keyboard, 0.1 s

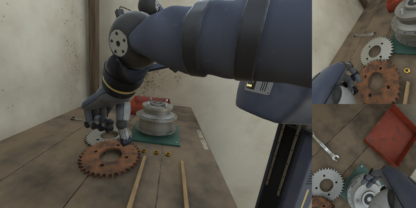R -59 15 577, -1 77 -64, 1 64 77, 61, tips 15 9 124, 23 84 125, 6 85 125, -10 40 66, -21 39 59. L -79 165 323, 4 100 2, 66 -1 -75, 30, tips 16 -16 107, 16 -78 107, 6 -44 74, -10 -40 66, -22 -39 59. Base. Camera 246, 2 23 97, 100 -8 0

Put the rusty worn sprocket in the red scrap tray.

R> x1 L> d2 f10 w1 e2 j1
